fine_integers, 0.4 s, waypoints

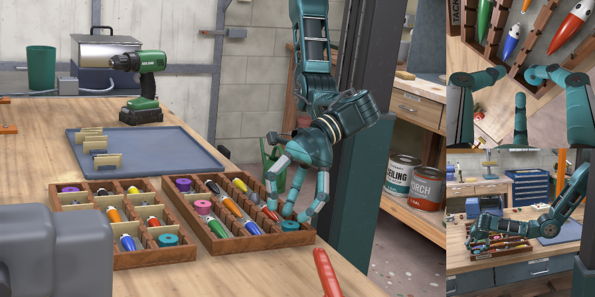R 220 519 61, 34 27 -90, -92 -12 -38, 49, tips 0 -33 153, 28 16 152, -28 16 152. Base. Camera 538 1486 490, -18 -94 -30, -98 16 8
22043,51898,6097,-20637,17362,-1208,4882,0,-3298,15257,2837,1638,15207,-2804,1619,15228,0,0,0

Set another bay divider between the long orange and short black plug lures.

21209,51898,7471,-24053,15884,-247,3239,0,-2271,15257,2028,1133,15208,-1996,1164,15229,-3,0,-2
